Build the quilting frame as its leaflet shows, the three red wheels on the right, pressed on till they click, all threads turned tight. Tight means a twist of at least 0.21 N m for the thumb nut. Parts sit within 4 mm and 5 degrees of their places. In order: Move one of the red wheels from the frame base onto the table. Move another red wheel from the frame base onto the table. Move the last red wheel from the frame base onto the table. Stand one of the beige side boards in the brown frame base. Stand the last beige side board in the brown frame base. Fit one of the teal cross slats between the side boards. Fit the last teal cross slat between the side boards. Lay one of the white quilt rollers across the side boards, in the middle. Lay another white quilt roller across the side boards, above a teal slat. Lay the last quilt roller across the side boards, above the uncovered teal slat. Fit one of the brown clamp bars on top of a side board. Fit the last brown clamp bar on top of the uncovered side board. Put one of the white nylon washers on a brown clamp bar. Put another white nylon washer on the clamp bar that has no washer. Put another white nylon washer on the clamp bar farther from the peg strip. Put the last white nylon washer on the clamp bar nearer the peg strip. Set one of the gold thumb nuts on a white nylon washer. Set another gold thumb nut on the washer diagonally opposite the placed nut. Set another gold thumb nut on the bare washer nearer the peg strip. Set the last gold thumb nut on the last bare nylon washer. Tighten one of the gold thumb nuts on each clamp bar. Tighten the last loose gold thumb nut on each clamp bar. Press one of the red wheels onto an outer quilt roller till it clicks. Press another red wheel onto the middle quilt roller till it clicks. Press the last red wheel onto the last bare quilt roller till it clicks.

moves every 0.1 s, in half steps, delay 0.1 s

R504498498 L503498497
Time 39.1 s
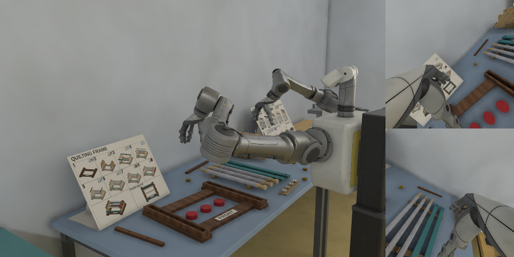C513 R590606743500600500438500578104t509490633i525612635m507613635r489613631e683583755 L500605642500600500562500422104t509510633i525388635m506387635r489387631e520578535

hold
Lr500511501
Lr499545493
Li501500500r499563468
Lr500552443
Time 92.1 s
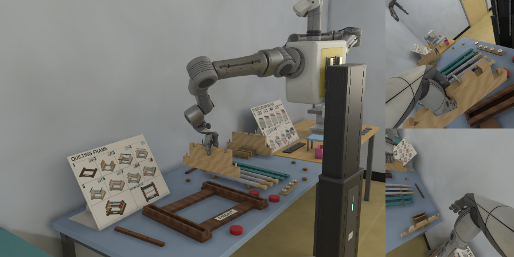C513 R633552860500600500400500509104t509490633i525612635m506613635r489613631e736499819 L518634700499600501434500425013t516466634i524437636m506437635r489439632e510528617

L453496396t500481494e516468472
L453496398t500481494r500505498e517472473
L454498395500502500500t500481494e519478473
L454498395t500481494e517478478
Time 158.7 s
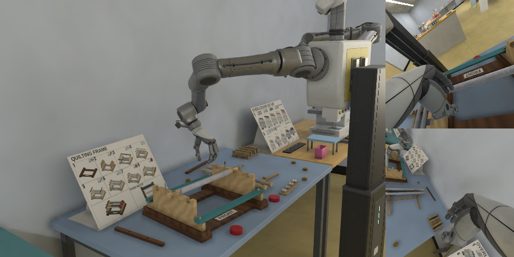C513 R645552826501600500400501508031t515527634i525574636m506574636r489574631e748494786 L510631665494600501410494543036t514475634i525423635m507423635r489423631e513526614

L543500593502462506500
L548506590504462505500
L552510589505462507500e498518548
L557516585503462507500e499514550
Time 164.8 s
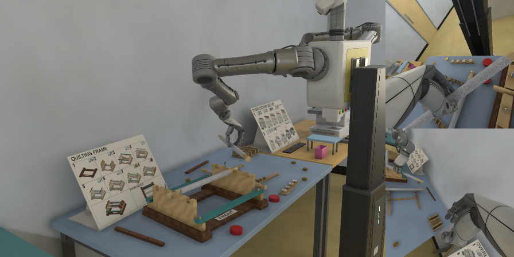C513 R646552826500600500400501508031t515527634i525574636m506574636r489574631e749494785 L547628707484599499403484482019t515470634i525435635m506435635r488436631e512526636

L464480392497538493500t500482495i499508497
L465484391497536493500t500482495e505478435
L467488388498538494500t500482495i499508498e507476439
L467494388498538494500t500482495e509476444
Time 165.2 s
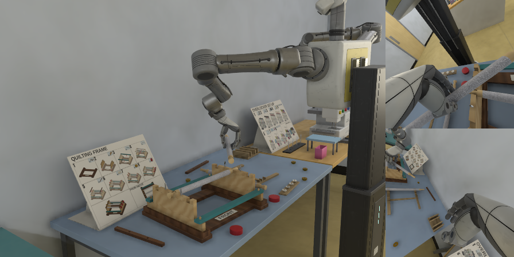C513 R646552826501600500400501508031t515527634i525574636m506574636r489574631e749494785 L540623686489599502401489509019t515470634i525435635m506436635r488436631e512521619

L467498388496538495500t500482495
L469500389495538493500t500482495
L473504388495538493500t500482495
L475510387496538495500t500482495
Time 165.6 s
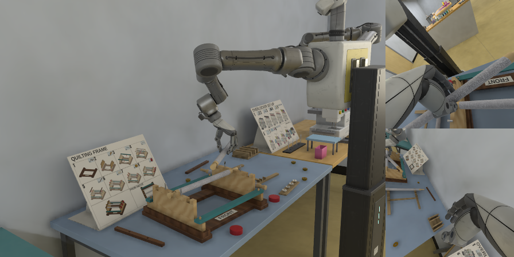C513 R646552826501600500400501508031t515527634i525574636m506574636r489574631e749495785 L533622663494600503407493536019t515470634i525435635m506435635r488436631e515517606

L475516389494538496500t500482495
L478522390494538496500t500482495e512494467
L483532392494536496500t500482495
L488548408497528497500t500482495
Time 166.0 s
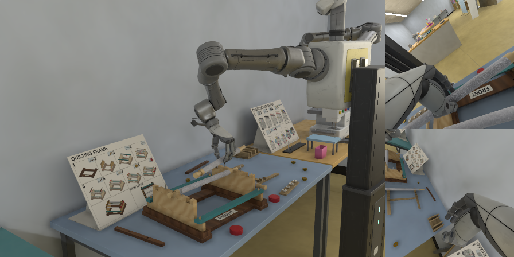C513 R646552826501600500400501508031t515527634i525574636m506574636r489574631e748494785 L529626640498600502420497559019t515470634i525435635m506435635r488436631e518515596

L493562427496518500500t500482495
L498560458t500482495
L501548482498504501500t500482495
L502526495t500482495
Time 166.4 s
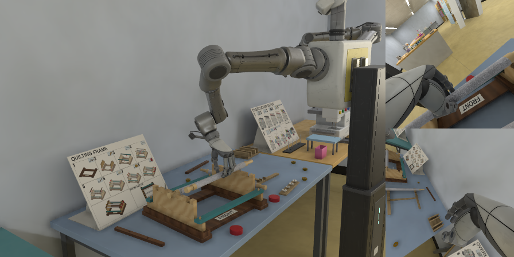C513 R646552826501600500400501508031t515527634i525574636m506574636r489574631e748494786 L527637626500600500429500570019t515470634i525435635m506435635r488436631e519520593

Lt499482495
Lt499482495
Lt499482495
Lt499482495
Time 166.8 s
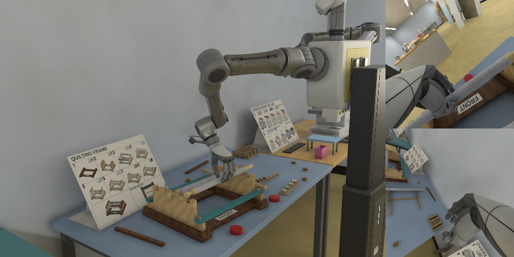C513 R646552826501600500400501508031t515527634i525574636m506574636r489574631e748494786 L527641625500600500429500571019t515470634i525435635m506435635r488436631e519522594

Lt499482495
L501504497t499482495
L503516497498504501500t499482495
L505518496t499482495
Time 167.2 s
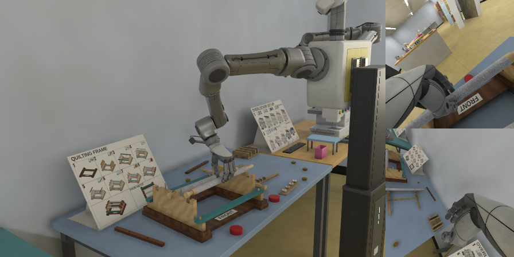C513 R646552826501600500400501508031t515527634i525574636m506574636r489574631e748494786 L527641625500600500429500571019t515470634i525435635m506435635r488436631e519522594

L506512498t499482495
L501506497501500502500t499482495
L501508497t499482495
L501510497t499482495
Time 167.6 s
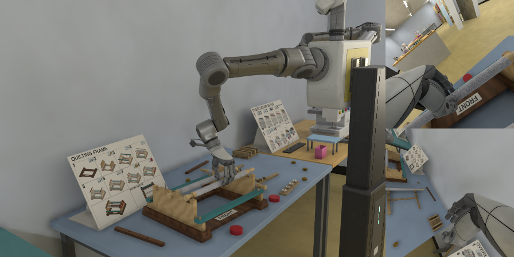C513 R646552826501600500400501508031t515527634i525574636m506574636r489574631e748494786 L527644625499600499431500572019t515470634i525435635m506435635r488436631e518525595

L501512497t499482495
L499514498t499482495
L501514497t499482495
L502510499t499482495
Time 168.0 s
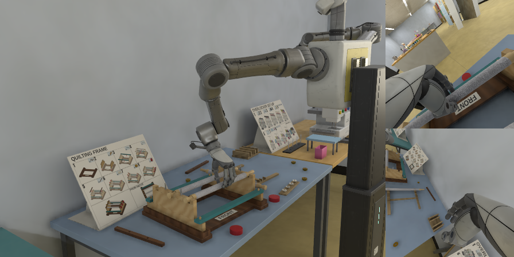C513 R646552826501600500400501508031t515527634i525574636m506574636r489574631e748494786 L527647624499600499431500572019t515470634i525435635m506435635r488436631e518527596

Lt498482495
Lt498483495
Lt498483495
Lt498483495
Lt499491498i499504499m500503499r500502499
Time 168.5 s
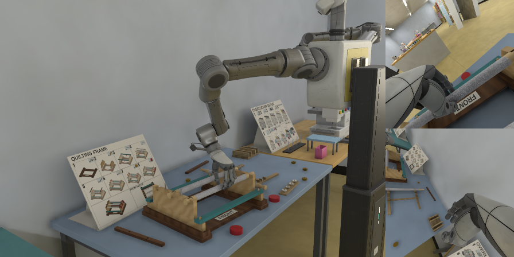C513 R646552826501600500400501508031t515527634i525574636m506574636r489574631e748494786 L527649624499600499431500572019t515470634i525435635m506436635r488436631e518528597

Lt500500501i500501500m500501500r500501500
Lt500501500i500499500m500499500r500499500
hold
Lt500500499i500499500m500499500r500498500
Lt500501500i500499500m500499500r500498500
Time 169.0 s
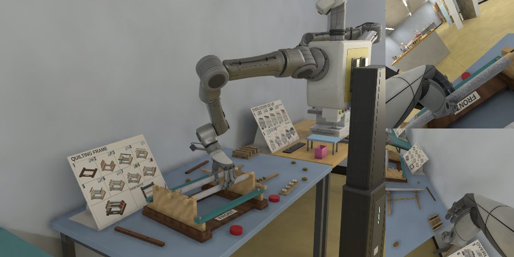C513 R646552826501600500400501508031t515527634i525574636m506574636r489574631e748494786 L527649624499600499431500572023t515473635i525434636m506434635r488435631e518528597

L501500497t499504500i500494500m500494500r500495500
Lt499506500i500489500m500489500r500489500
Lt499504500i500491500m500491500
Lt500501500
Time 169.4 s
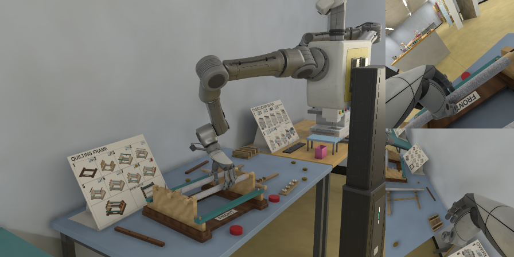C513 R646552826501600500400501508031t515527634i525574636m506574636r489574631e748494786 L527649624499600499431500572032t514476634i525428636m506428635r488429631e518528597

Lt500498500
L502500499
hold
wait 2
L502482499
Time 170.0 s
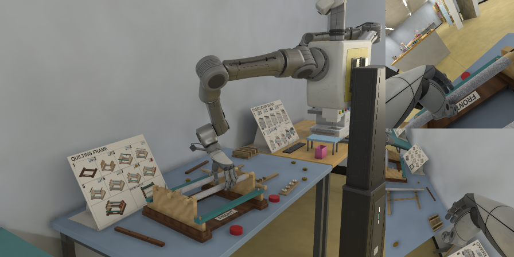C513 R646552826501600500400501508031t515527634i525574636m506574636r489574631e748494786 L527649625499600499431500572037t514476634i525423636m506423635r488423631e518528597

L502464499
L504446500500494500500
L509436507500486500500
L521436524500476500500e505458487
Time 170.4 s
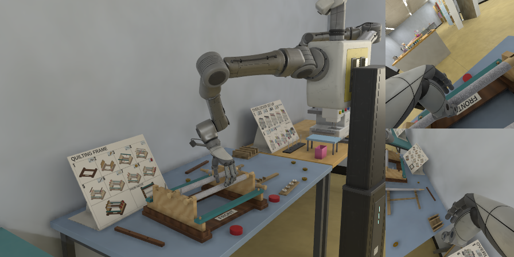C513 R646552826501600500400501508031t515527634i525574636m506574636r489574631e748494786 L527643625499600499430500571037t514476634i525423636m506423635r488423631e519524594

L533442543499468498500e500468504
L541458561499464498500
L543474571499464498500
L541484572502466499500
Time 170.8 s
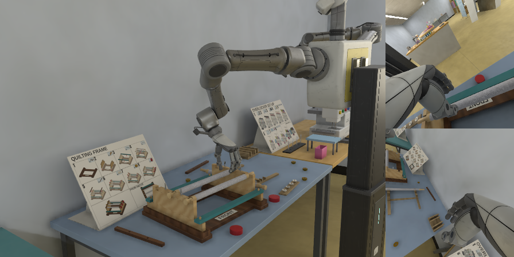C513 R646552826501600500400501508031t515527634i525574636m506574636r489574631e748495786 L533631633499600499417500555037t514476634i525423636m506423635r488423631e519517593

L537492567502468499500
L529496553501474497500
L520498537501482497500
L510500520
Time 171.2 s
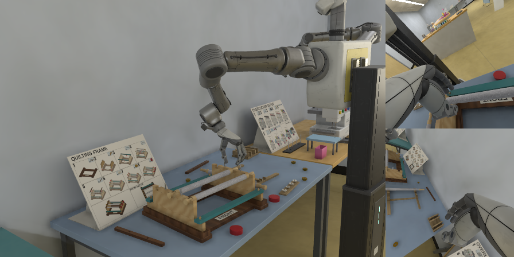C513 R646552826501600500400501508031t515527634i525574636m506574636r489574631e748494786 L539629646499600498407500537037t514476634i525423636m506423635r488423631e517518598

hold
hold
L501498497
hold
B507501500
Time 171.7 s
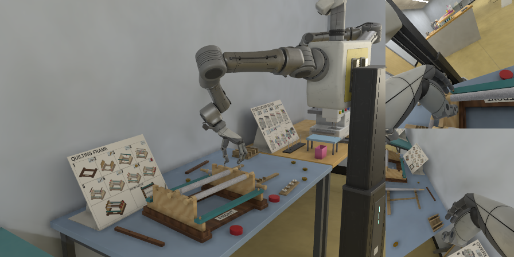C513 R646552826501600500400501508031t515527634i525574636m506574636r489574631e748494786 L541629649500600499405500532037t514476634i525423636m506423635r488423631e517519599

B518502500
B531503500
B541504500
B546505500
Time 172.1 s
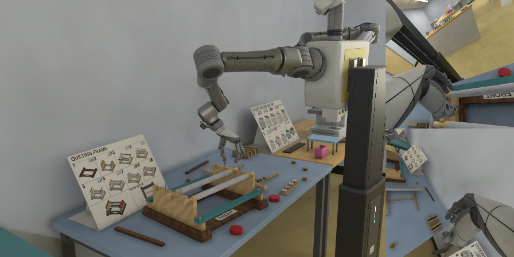C513 R643551828500600500400500508031t515527634i525574636m506574636r489574631e743495790 L538628651500600499405500532037t514476634i525423636m506423635r488423631e512519604

B547505500
B545505500
B537504499
B525503499
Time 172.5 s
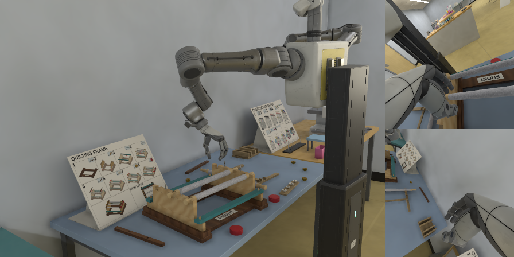C513 R624553843501600500400501508031t515527634i525574636m506574636r489574631e728494802 L520629667500600499405501532037t514476634i525423636m506423635r488423631e497519615

B513501500
hold
hold
hold
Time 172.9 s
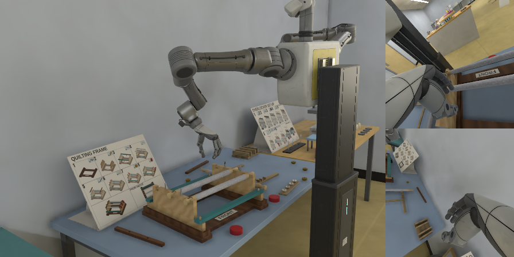C513 R620552847501600500400501508031t515527634i525574636m506574636r489574631e724494806 L515629670500600499405500532037t514476634i525423636m506423635r488423631e491519619

hold
hold
hold
hold
